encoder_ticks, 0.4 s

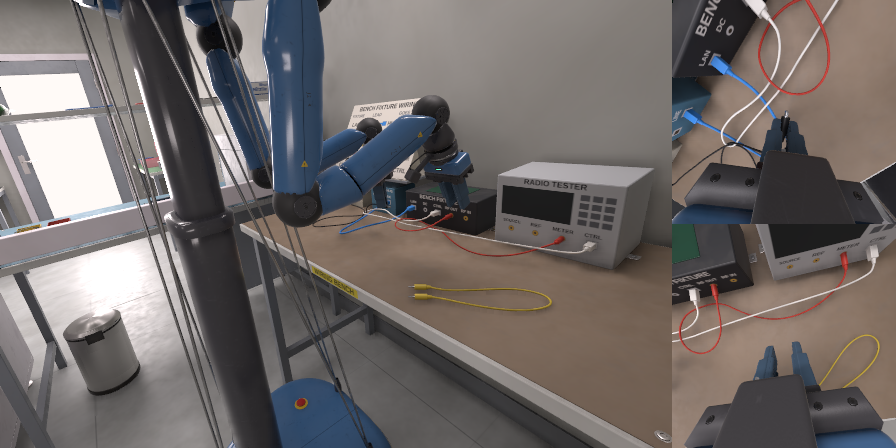R joints 14 -15 135 5 -96 -12, 398 -275 164, 41 -1 -91, 0 -100 0, 24. L joints -33 4 108 -4 -105 -28, 420 15 106, 13 -1 -99, -85 -51 -11, 11. Torso joints 801. Base. Camera -255 -742 403, 52 79 -33, 81 -58 -11
2211,1873,3579,2110,959,1906,24,1676,2090,3276,2005,853,1731,11,801,0,0,2048

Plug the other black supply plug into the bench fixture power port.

2211,1873,3579,2110,958,1906,24,1664,2121,3228,1978,900,2048,0,801,0,0,2048
